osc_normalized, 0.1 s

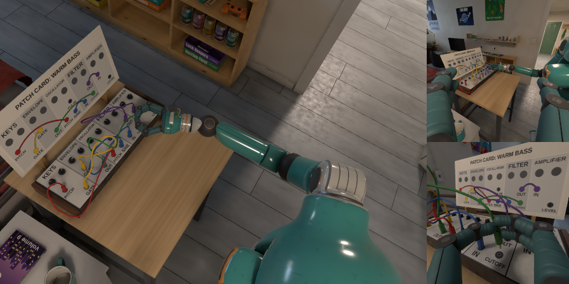R 584 -376 104, 96 28 0, 28 -96 0, 0, tips 0 -11 129, 12 3 131, -12 10 131. L 326 207 350, 28 -96 -7, -96 -28 -2, 126, tips 0 75 145, 12 -74 147, -12 -74 147. Base. Camera 286 175 1071, 3 -51 -86, -93 -33 15

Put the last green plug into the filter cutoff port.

[0.000, 0.000, 0.000, 0.000, 0.000, 0.000, 0.99, 0.000, 0.000, 0.000, 0.000, 0.000, 0.000, 0.000, 0.000, 0.000, 0.000, 0.000, 0.000, 0.000, 0.000, 0.000, -1.00, 0.000, 0.000, 0.000, 0.000, 0.000, 0.000, 0.000, 0.000, 0.000, 0.000, 0.000, 0.000]
